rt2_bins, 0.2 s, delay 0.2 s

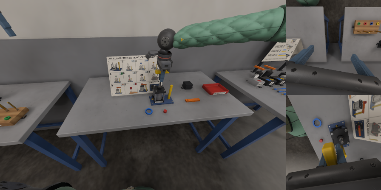R 656 -46 208, 0 0 -100, 98 19 0, 17. L 546 656 448, 0 0 -100, 0 100 0, 110. Base. Camera 144 13 508, 76 8 -65, 10 -99 0

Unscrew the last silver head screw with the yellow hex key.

0 129 124 128 128 128 40 255 128 128 128 128 128 128 0 128 128 128
